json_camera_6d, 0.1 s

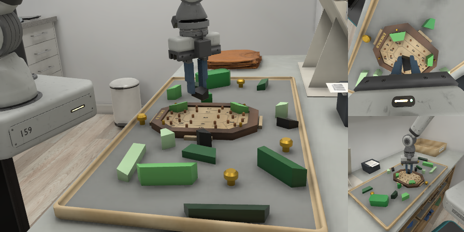R 54 -68 857, 8 93 35, 87 -23 42, 21. Camera 340, -7 -93 -35
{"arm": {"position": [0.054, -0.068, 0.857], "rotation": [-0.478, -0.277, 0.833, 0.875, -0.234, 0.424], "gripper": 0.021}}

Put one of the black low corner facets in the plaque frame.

{"arm": {"position": [0.000, -0.048, 0.836], "rotation": [-0.509, -0.275, 0.816, 0.858, -0.238, 0.455], "gripper": 0.000}}
